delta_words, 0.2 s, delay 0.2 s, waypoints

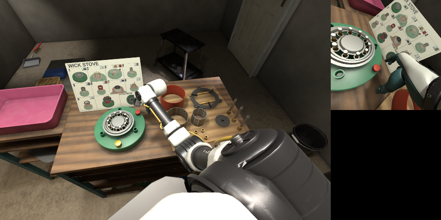R -129 659 539, -1 100 -2, -77 0 64, 88, tips 15 -3 125, 24 100 126, 6 98 126, -10 40 66, -21 39 59. Base. Head -39 52. Camera 775, 0 79 62, 100 0 0

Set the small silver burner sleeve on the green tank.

R right 54 up 19 away 11 ccw 1 open 8t500495499i500503500m500505500r500500499l499500499 B500500500
